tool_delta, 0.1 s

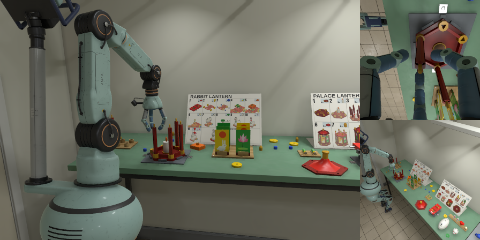R -136 307 1262, 0 100 -1, 67 1 74, 42, tips 0 -29 147, 25 14 146, -25 14 146. Base. Camera 1274, -1 21 98, 100 4 0

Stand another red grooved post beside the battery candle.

R506499473500500500503t500498500i502501500m499501500
